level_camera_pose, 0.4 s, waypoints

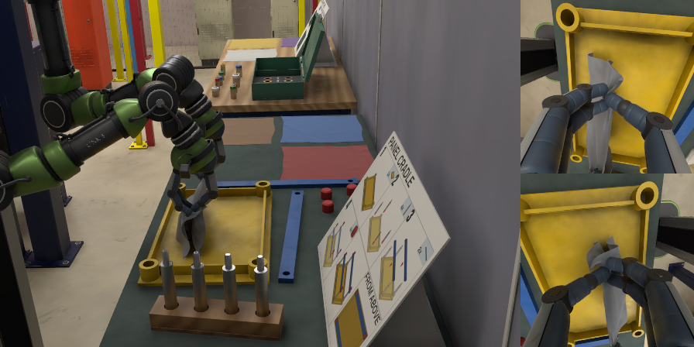R -162 549 1088, -11 99 0, -99 -11 3, 0, tips 0 -5 142, 12 7 144, -12 6 144. L -157 548 1274, -11 99 0, 99 11 -3, 0, tips 0 6 142, 12 -8 144, -12 -5 144. Base. Camera 668, -2 40 92, 100 4 0
R459637522489599500401489503000t500500500i500500500m500500500 L461637569489599500599511497000t500500500i500500500m500500500 B500500500

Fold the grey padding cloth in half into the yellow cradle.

R468641521484599501401484503000t500516491i500488495m500488494 L469641568484599501599517497000t500483491i500514494m500512494
